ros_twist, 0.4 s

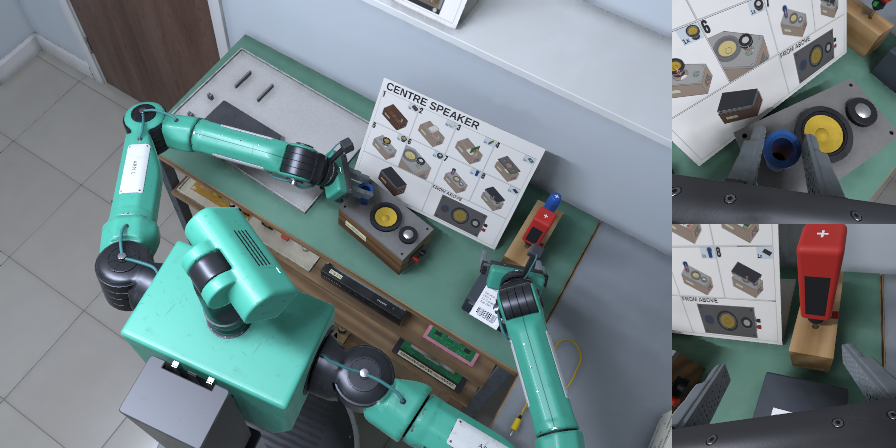R 495 -440 171, 75 14 -65, 19 -98 0, 110. L 550 -63 156, 41 -62 -67, -84 -54 -1, 36. Base. Camera -238 -324 1506, 43 19 -88, 41 -91 1

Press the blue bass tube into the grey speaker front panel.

right_twist: {linear: {x: 0.000, y: 0.000, z: 0.000}, angular: {x: 0.00, y: 0.00, z: 0.00}}
right_gripper: {position: 0.110}
left_twist: {linear: {x: -0.001, y: 0.002, z: -0.034}, angular: {x: 0.00, y: 0.00, z: 0.00}}
left_gripper: {position: 0.026}
cmd_vel: {linear: {x: 0.000, y: 0.000}, angular: {z: 0.000}}
